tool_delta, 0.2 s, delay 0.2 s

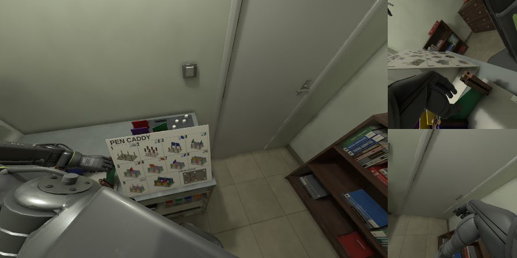R 429 114 254, 0 100 0, 39 0 92, 81, tips 13 -10 103, 18 89 104, 3 90 105, -11 90 102, -24 88 86. L -409 577 247, 3 99 16, -100 3 -1, 20, tips 12 -23 104, 18 -56 105, 3 -55 105, -10 -56 102, -23 -58 92. Base. Head 23 49. Camera 677, 0 75 66, 100 0 0

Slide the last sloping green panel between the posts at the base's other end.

R499499500 L469515467498500474501t500500500i500500500m500500500r500500500l500501500 B500500500
